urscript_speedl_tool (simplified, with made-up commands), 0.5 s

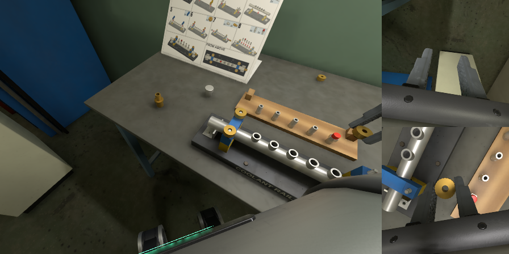R 344 253 177, -39 92 -4, -13 -1 99, 26. L -413 171 134, -8 99 6, -62 0 -78, 37. Base. Head -17 54. Camera 387, 0 80 59, 100 0 0

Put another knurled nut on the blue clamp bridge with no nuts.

right: speedl(in_tool([-0.004, -0.115, -0.005, 0.23, 0.00, -0.55]), a=5)
right: rq_move(255)
left: speedl(in_tool([0.000, 0.000, 0.000, 0.00, 0.00, 0.00]), a=5)
left: rq_move(168)
set_base([0.000, 0.000, 0.000])
set_head([0.00, 0.00])
